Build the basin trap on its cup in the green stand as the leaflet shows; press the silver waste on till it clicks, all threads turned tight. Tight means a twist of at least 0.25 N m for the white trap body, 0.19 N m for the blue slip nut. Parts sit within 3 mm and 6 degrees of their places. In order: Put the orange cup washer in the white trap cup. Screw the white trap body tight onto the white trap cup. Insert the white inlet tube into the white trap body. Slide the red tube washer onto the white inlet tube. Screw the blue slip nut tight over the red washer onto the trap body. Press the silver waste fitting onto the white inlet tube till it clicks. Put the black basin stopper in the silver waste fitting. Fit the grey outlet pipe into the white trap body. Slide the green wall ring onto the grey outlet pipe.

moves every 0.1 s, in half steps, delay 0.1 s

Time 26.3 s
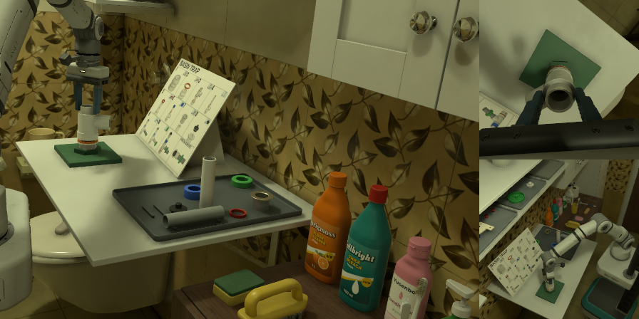C517 R403590628500600500405500530050e396500542

hold
R501500498500500500479
hold
R500500500
hold
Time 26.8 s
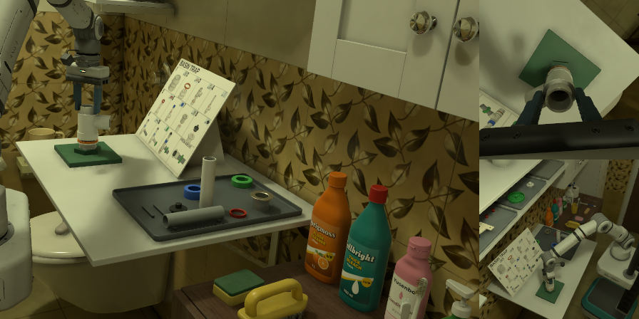C517 R403590628500600500405500530050e396500542

hold
hold
hold
hold
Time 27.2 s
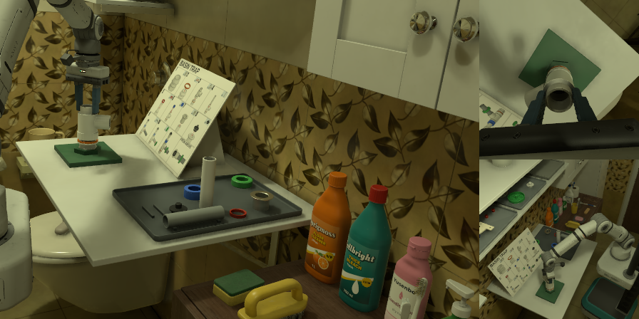C517 R403590628500600500405500530040e396500542

R500498500500526500500
R500500500500570500500
R500500500500600500500
R500500500500608500500
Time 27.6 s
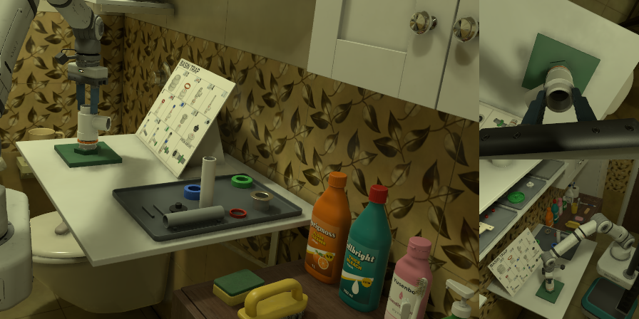C517 R403590628500600500427500568040e396500542

R500500500500610500500
R501498498500610500500
R501498498498610499500
R501500498498610499500
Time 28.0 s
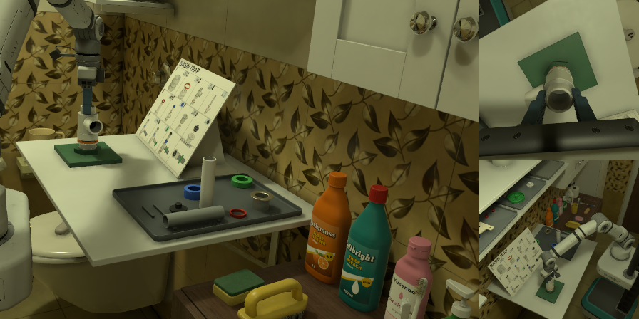C517 R403590628499600501501499600040e396500541

R501500498498610499500
R501500498498612499500
R501500498498612499500
R501500498498610499500
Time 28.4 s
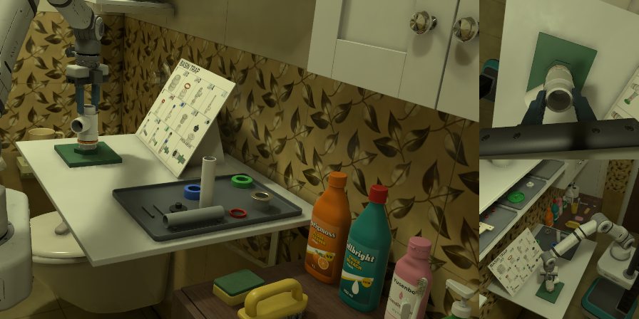C517 R403590628500600501575500566040e396500541

R499500498498610499500
R499500498498610499500
R499500498498610499500
R501500498498610501500
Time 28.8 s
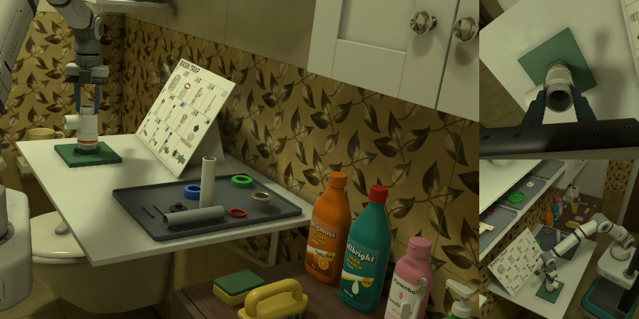C517 R402590628500600501599500490040e396500541

R501500498499610502500
R500500500500610500500
R500500500498610499500
R500500500498612499500
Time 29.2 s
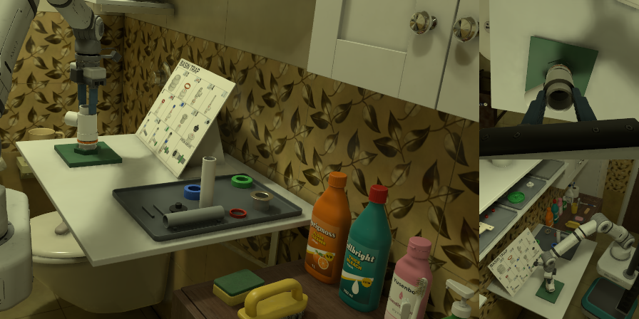C517 R402590628499600500560501420040e396500542

R501500498498612499500
R501500498499610498500
R501500498498610499500
R501500498498610499500
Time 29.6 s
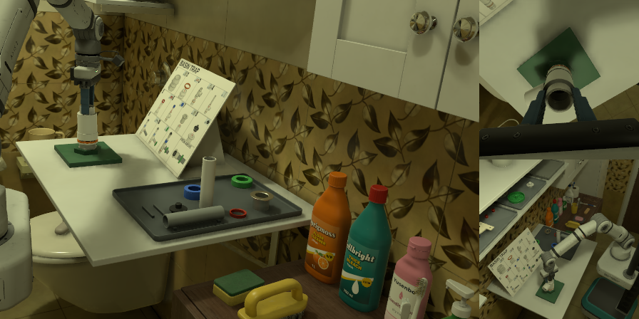C517 R403591628500600501480501402040e396500542

R501500498498610499500
R499500498498610499500
R499498498498610499500
R499498498498610499500
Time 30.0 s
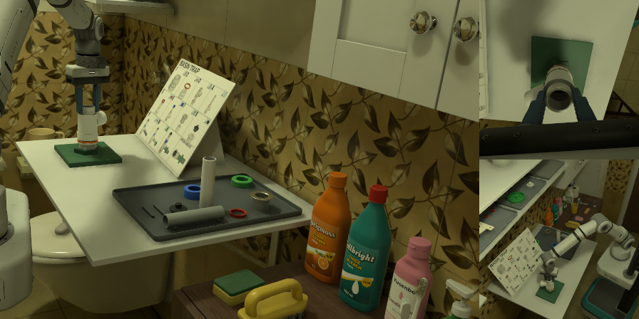C517 R403591628500600500414500448040e396500542

R499498498500586500500
R499498498500542500500
hold
hold
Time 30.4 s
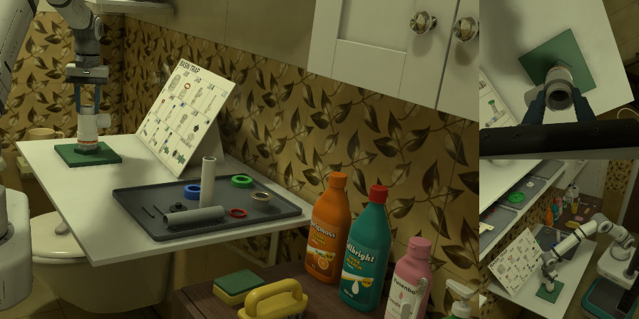C517 R403591628500600500401500485040e396500541

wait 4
R501498498
hold
hold
R500498500499500502510
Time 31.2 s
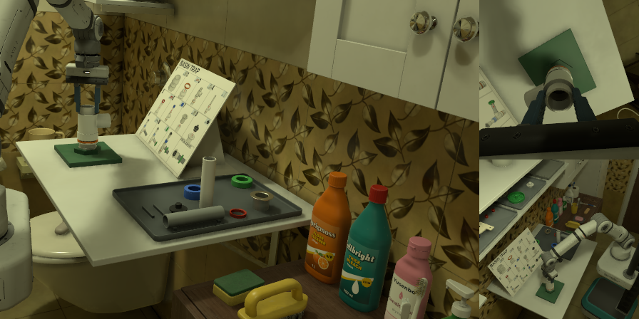C517 R403591628500600501401500485040e396500541

hold
hold
hold
hold
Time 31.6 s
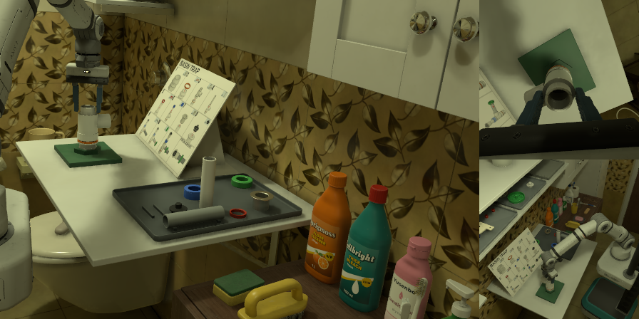C517 R403590628499600500401499485050e396500542

hold
R501500498500476500500
R501498498500432500500
R500498500500400500500
R500500500500390500500
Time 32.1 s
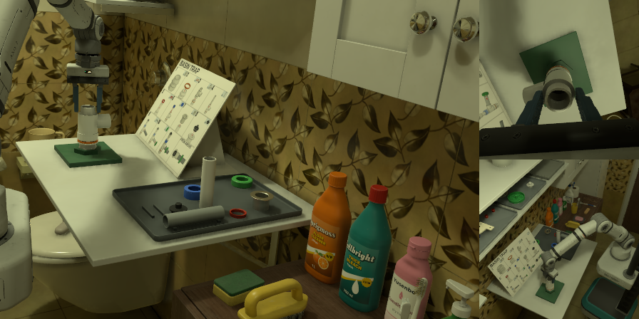C517 R403590628499600500412500453050e396500541

R500500500500390500500
R500500500500390500500
R500500500500390500500
R500500500500390500500
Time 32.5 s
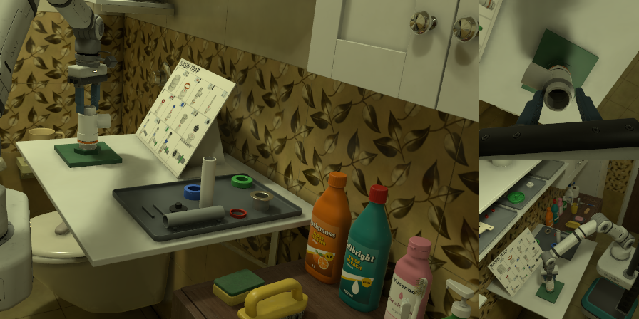C517 R403590628500600500475500403050e396500542

R500500500500390500500
R500500500499388502500
R500500500499388502500
R500500500500390500500
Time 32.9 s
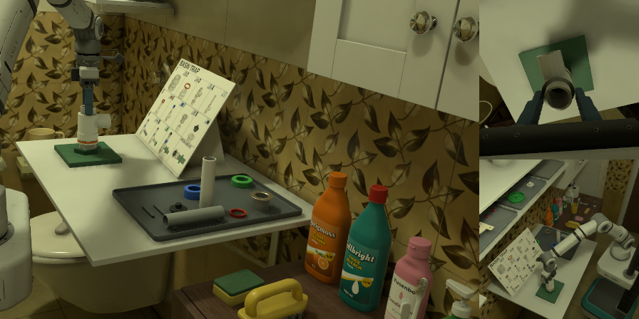C517 R403590628500600500555500417050e396500542

R500498500500390500500
R498498499500390500500
R500500500500390500500
R500500500500390500500
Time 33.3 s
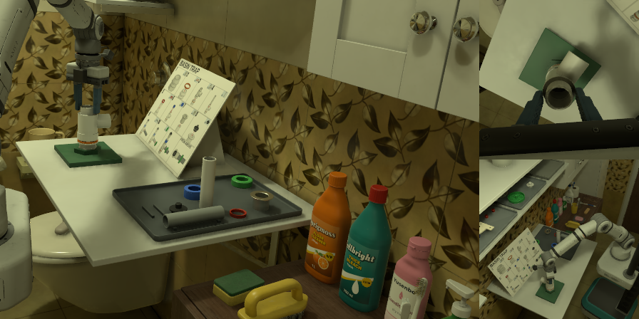C517 R403590628500600500599500484050e396500542

R500500500500390500500
R500500500500390500500
R501500498500388500500
R501500498500388500500
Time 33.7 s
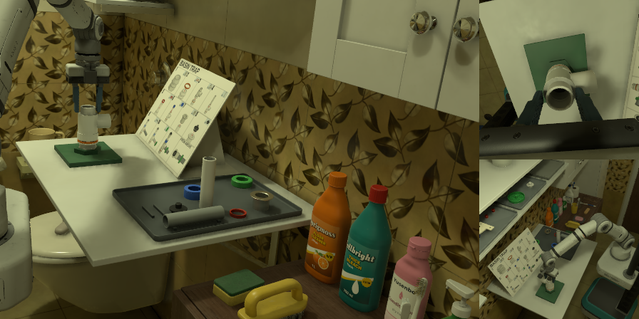C517 R403590628500600500578500562050e396500542

R500498500500390500500
R500498500500390500500
R500500500500390500500
R500500500499390502500
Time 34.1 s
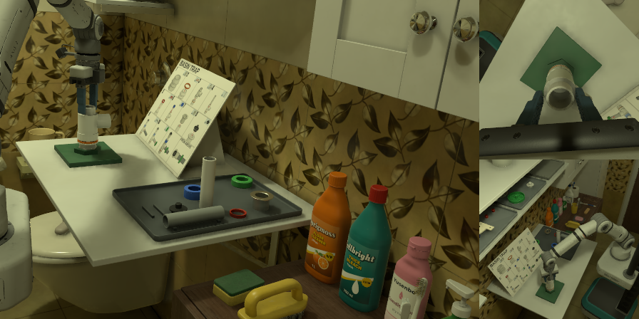C517 R403590628500600500506500600050e396500541

R500500500499390502500
R500500500500390500500
R500500500500388500500
R500498500500388500500
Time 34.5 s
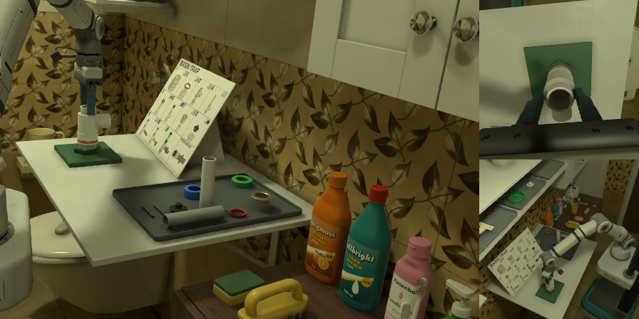C517 R403590628500600500430500572050e396500542

R500500500502414501500
R500500500502460501500
R500500500500490500500
R500500500
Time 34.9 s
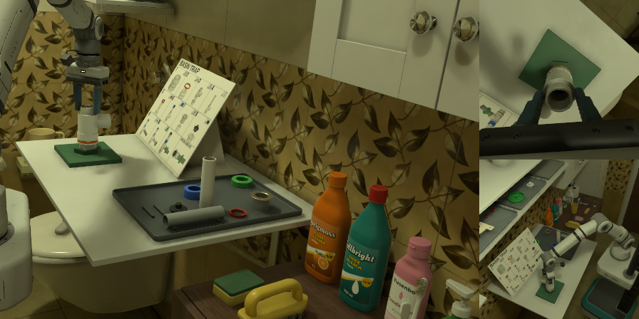C517 R403590628500600500405500530050e396500542

R500500500500500500479
hold
hold
hold
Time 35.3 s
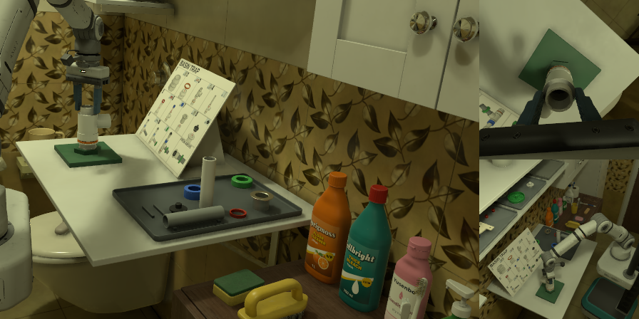C517 R403590628500600500404500529040e396500542

hold
hold
R500500500500526500500
R500500500500570500500
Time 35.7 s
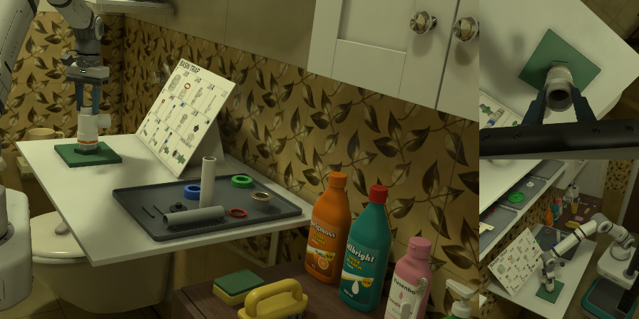C517 R403590628500600500405500532039e396500542

R500500500500600500500
R501500498500608500500
R501500498500610500500
R501500498498610499500
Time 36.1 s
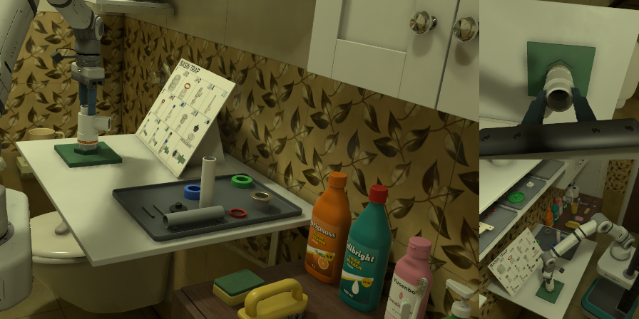C517 R403590628499600501451499587039e396499541

R501500498498610499500
R501500498498610499500
R501500498498612499500
R501500498498612499500
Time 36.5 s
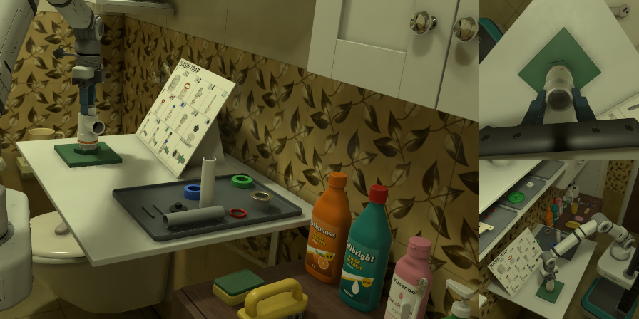C517 R403590628500600501531499595039e396500541

R501500498498610499500
R501500498498610499500
R501500498498610499500
R501500498498610499500
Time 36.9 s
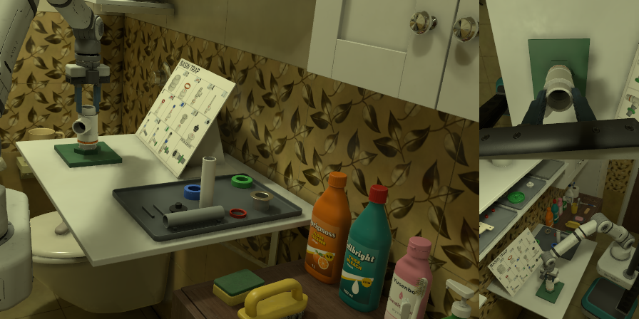C517 R403590628500600500591500541039e396500541

R501500498500610500500
R501500498500610500500
R500500500498610499500
R500500500498610499500
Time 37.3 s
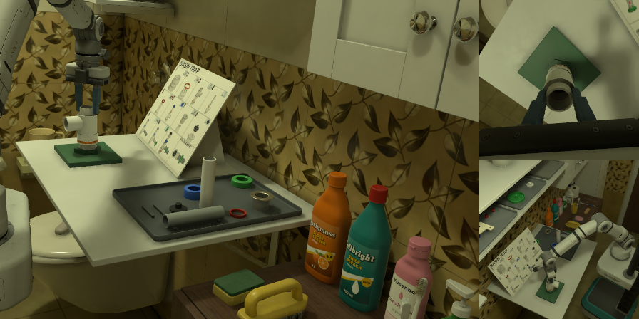C517 R403590628499600501592501460039e396500541

R501500498498610499500
R501500498498612499500
R501500498498612499500
R501500498498610499500
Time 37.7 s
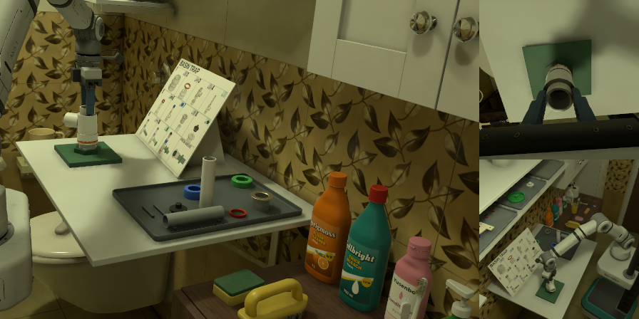C517 R403591628499600501532501405039e396500541

R501500496498610499500
R501500496496610499500
R499500498496610499500
R499500498498610499500
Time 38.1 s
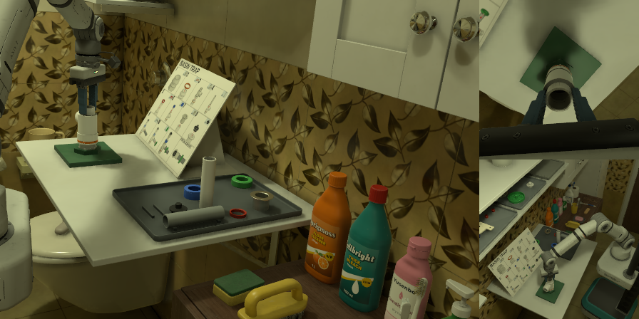C517 R403591628500600501451501413039e396500541

R499498498498610499500
R499500498498610501500
R499500498498586501500
R499498498498542499500
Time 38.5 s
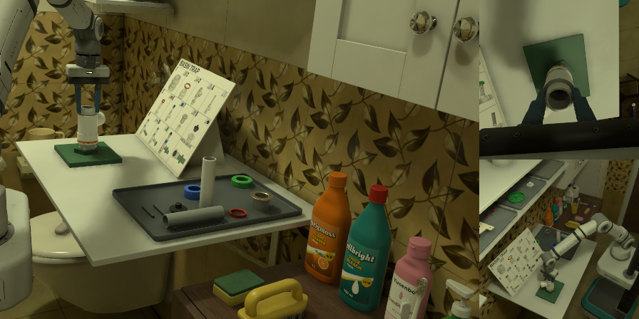C517 R403591628500600501403500475039e396500541

hold
hold
R501498498499500502500
hold
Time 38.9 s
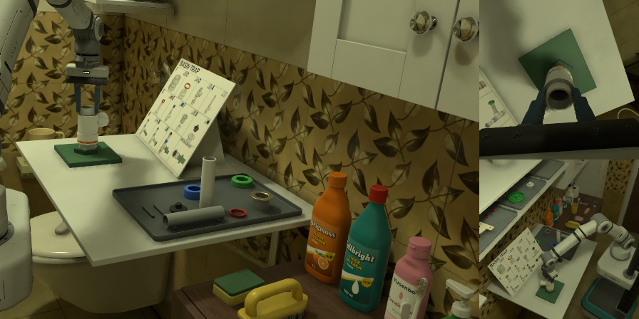C517 R403591628500600500401500485039e396500541

hold
R498498499498500499511
hold
hold
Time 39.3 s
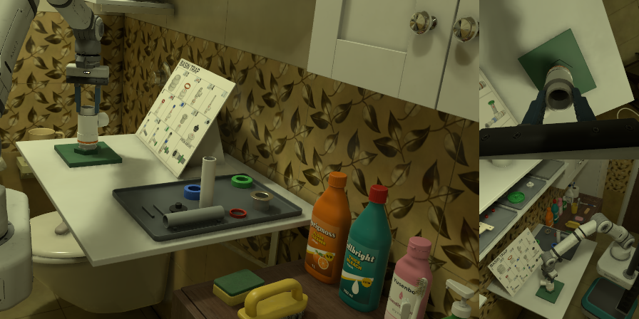C517 R403591628500600500401500485041e396500542

hold
R502502501500476500500
R500500500500434500500
R500500500499406502500
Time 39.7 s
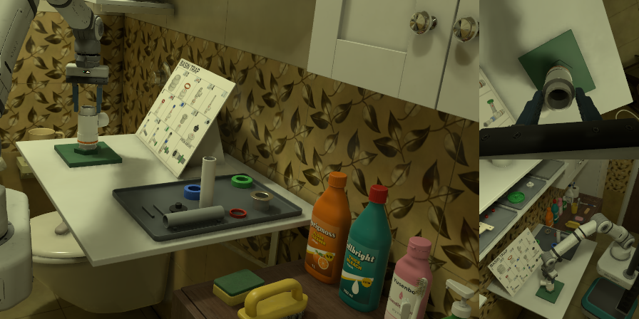C517 R403591628500600500404500471050e396500542

R500500500499398502500
R500500500500396500500
R500498500500396500500
R501498498500396500500
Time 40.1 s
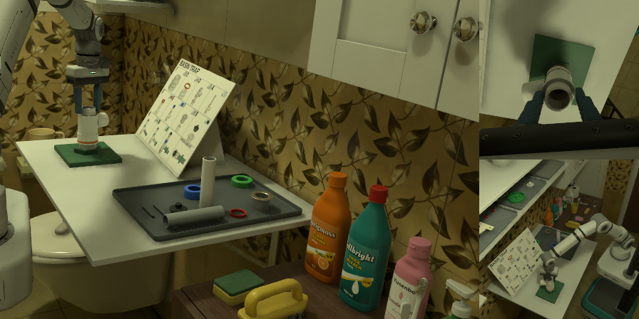C517 R403591628500600500451500413050e396500542

R500500500499396502500
R500500500499394502500
R500500500500394500500
R500500500500396500500
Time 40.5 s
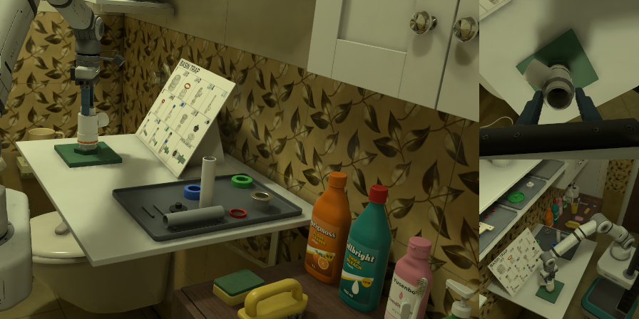C517 R403591628500600500528500404050e396500542

R500500500500396500500
R500500500500420500500
R501500498500462500500
R501500498500490500500
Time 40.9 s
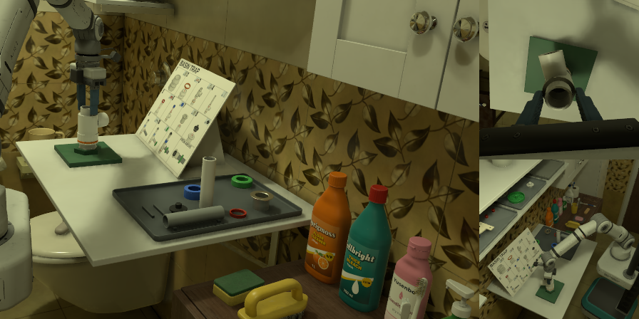C517 R403591628500600500580500440050e396500542

R500500500
R500498500500500500479
hold
hold
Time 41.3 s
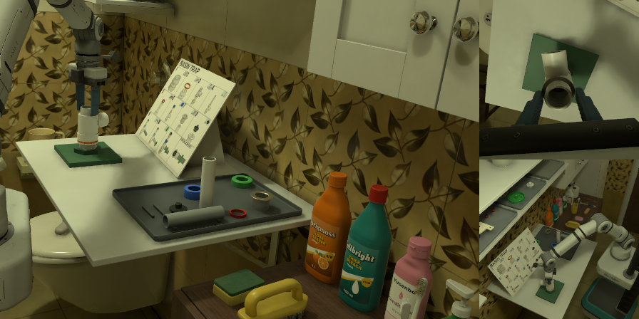C517 R403591628500600500581500442046e396500542

hold
hold
hold
R500500500500522500500
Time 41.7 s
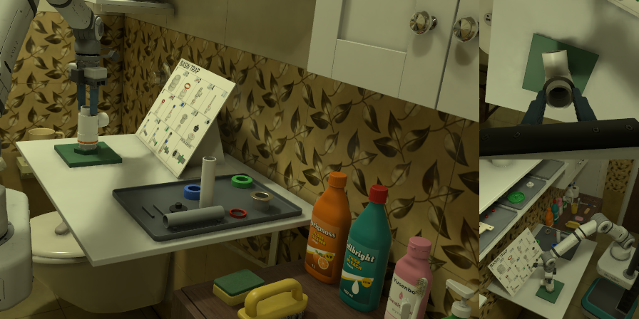C517 R403590628500600500581500441040e396500542

R500500500500558500500
R500500500500582500500
R500500500500590500500
R500500500500592500500
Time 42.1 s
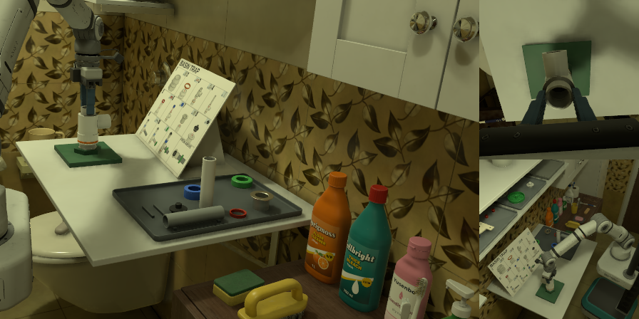C517 R403591628500600500539500408040e396500542

R500500500500592500500
R501500498500592500500
R501500498501592498500
R501500498499592498500
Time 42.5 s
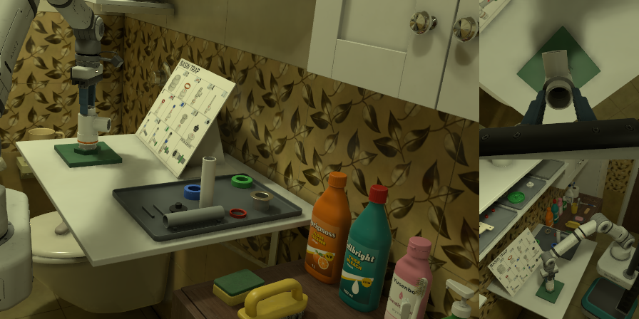C517 R402591628499600501471501404040e396500541

R501502498498592499500
R501502498498584499500
R501500498498570499500
R501502498498554499500
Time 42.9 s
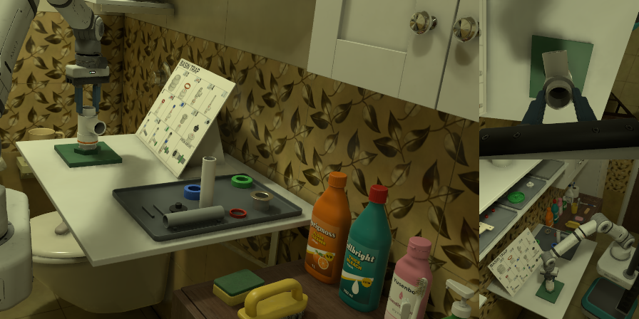C517 R403591628500600500421500439040e396500542

R501502498498540499500
R501500498498532499500
R498500499500526500500
R498500499500516500500
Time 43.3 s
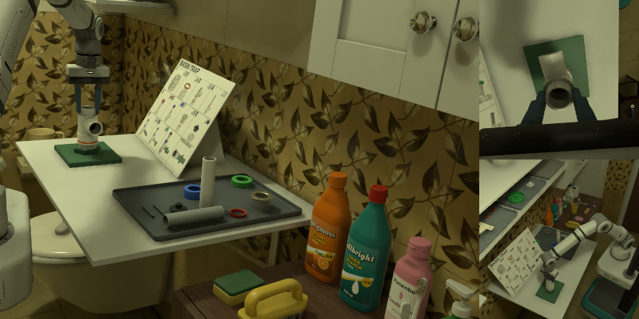C517 R403591628500600500408500460039e396500542

R500500500500508500500
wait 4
R500502500
hold
hold
R500502500500508500500
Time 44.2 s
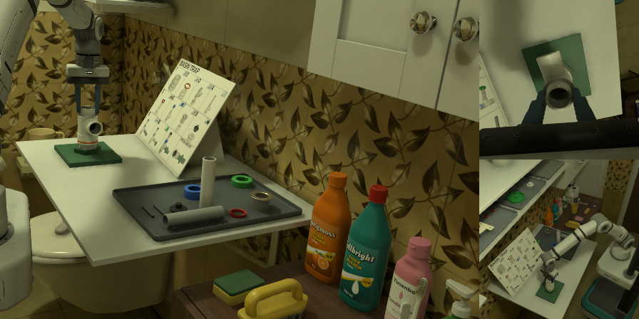C517 R403591628500600500407500463039e396500542

R500502500500512500500
R500502500500512500500
hold
hold
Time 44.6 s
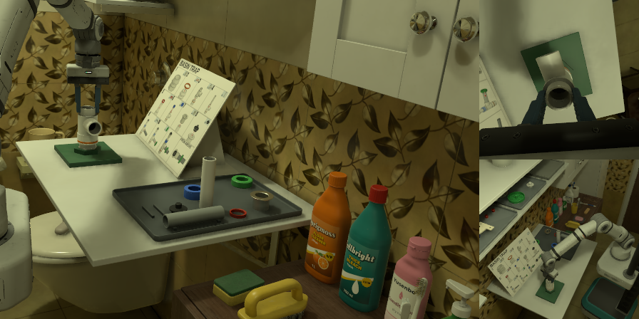C517 R403591628500600500406500467039e396500542

R500502500500512500500
R500502500500520500500
R500502500500518500500
hold
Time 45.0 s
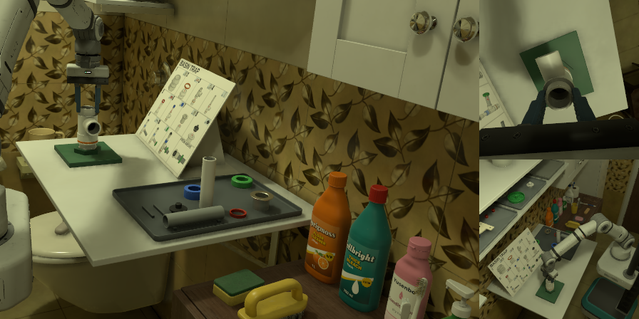C517 R403591628500600500403500474039e396500542

hold
R500502500500504500517
hold
hold
hold
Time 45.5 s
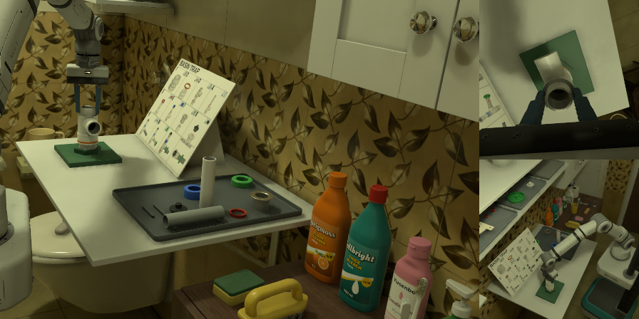C517 R403591628500600500403500475051e396500542

hold
hold
R501476498
R506450495
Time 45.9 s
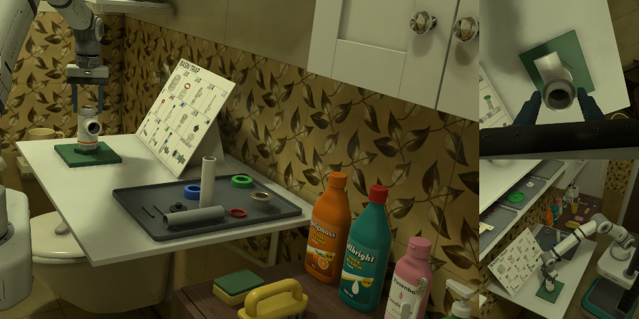C517 R403589628500600500403500476056e396500541

R524430482
R544428465500498500494
R564448448499480502500
R577476437499462502500
